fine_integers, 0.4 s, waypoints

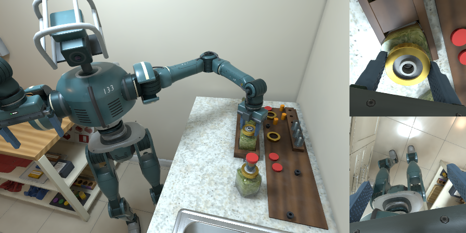R 321 -147 396, 0 0 -100, 0 -100 0, 110. L 286 593 131, 0 0 -100, 92 39 0, 59. Base. Camera 855 146 761, -77 16 -61, 29 95 -11
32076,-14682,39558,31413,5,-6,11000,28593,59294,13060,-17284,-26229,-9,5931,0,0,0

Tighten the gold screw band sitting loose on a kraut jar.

32059,-14693,39560,31415,4,-5,11000,28620,59274,13051,-20251,-24017,-12,4748,13,-10,-5
